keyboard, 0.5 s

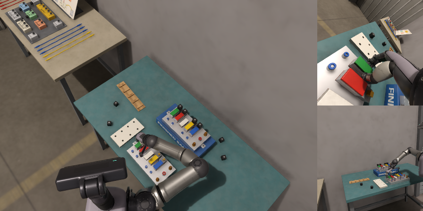R -58 1409 576, 0 100 1, -66 -1 75, 20, tips 11 21 104, 19 53 105, 4 54 104, -9 36 47. Base. Camera 2323, 3 86 51, 100 -4 0

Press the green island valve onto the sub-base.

> r10 x15
